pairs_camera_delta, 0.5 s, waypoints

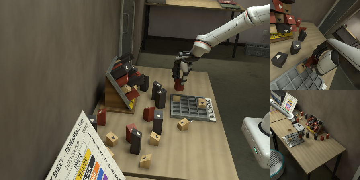R 256 -55 1712, -7 90 44, -35 -43 83, 34, tips 21 39 176, 33 94 178, 9 94 177, -14 61 80, -31 59 72. Base. Camera 814, 6 -90 -44

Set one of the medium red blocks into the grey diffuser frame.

position x=+33 y=+14 z=-33 rotation rx=-1.0 ry=+21.8 rz=+10.2 grip=-15 thumb thumb_x=+4 thumb_y=+35 thumb_z=-12 index index_x=-2 index_y=-17 index_z=-5 middle middle_x=-1 middle_y=-18 middle_z=-7 ring ring_x=+0 ring_y=+0 ring_z=+0 little little_x=+1 little_y=+0 little_z=+0 | base forward=+0 left=+0 turn_left=+0.0
